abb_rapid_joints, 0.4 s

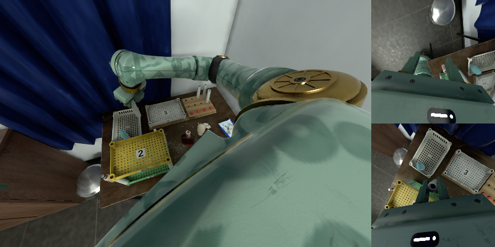R joints 63 40 -63 112 85 -107 82, 501 -164 312, 41 9 -91, 23 -97 0, 20. L joints 61 50 -56 89 106 -114 -82, 512 328 278, 8 -4 -100, 48 -87 7, 63. Torso joints 429. Base. Head -47 57. Camera 86 -52 703, 37 -40 -84, -74 -68 0
T_ROB_R: MoveAbsJ [62.7,40.4,-62.5,112.5,85.4,-106.5,82.4], vmax, fine, tool0;
T_ROB_R: g_MoveTo 20.4;
T_ROB_L: MoveAbsJ [61.4,49.7,-55.8,89.2,106.3,-113.5,-81.8], vmax, fine, tool0;
T_ROB_L: g_MoveTo 63.3;
Set_torso [428.8];
Set_base [0.0,0.0,0.0];
Set_head [-47.4,56.7];

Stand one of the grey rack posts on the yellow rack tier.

T_ROB_R: MoveAbsJ [67.5,22.0,-70.2,105.7,83.8,-113.5,97.2], vmax, fine, tool0;
T_ROB_R: g_MoveTo 0.0;
Set_base [0.0,0.1,0.0];
